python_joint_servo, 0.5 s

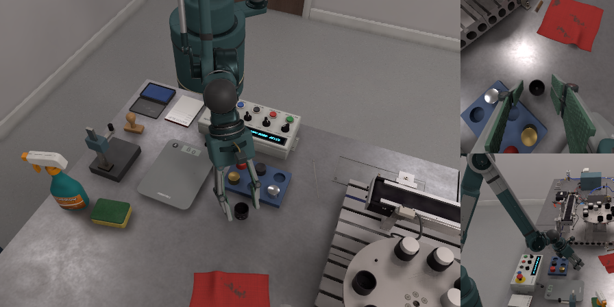R joints 17 30 159 8 61 164, 755 -182 46, 50 -2 -86, -5 -100 0, 70. Torso joints 138. Camera 1235 -405 936, -58 23 -78, 38 93 0
arm.servo_j([0.296, 0.530, 2.769, 0.141, 1.062, 2.862])
arm.gripper.move(0.070)
torso.move(0.138)

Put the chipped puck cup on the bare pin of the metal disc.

arm.servo_j([0.296, 0.542, 2.774, 0.140, 1.069, 2.862])
arm.gripper.move(0.030)
